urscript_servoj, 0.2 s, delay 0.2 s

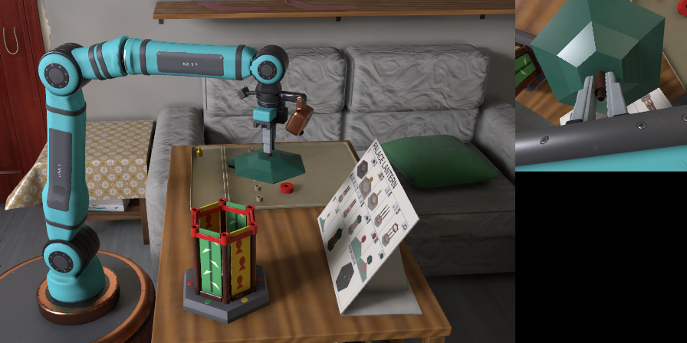R joints -1 3 87 0 90 12, 687 12 272, 0 0 -100, 19 98 1, 14. Base. Camera 944 -1379 931, -18 87 -46, 98 21 0
servoj([-0.0170, 0.0478, 1.5205, 0.0050, 1.5665, 0.2125])
rq_move(223)
set_base([0.000, 0.000, 0.0000])

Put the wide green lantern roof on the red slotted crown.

servoj([0.1478, 0.0239, 1.4777, -0.0022, 1.6359, 0.0390])
rq_move(255)
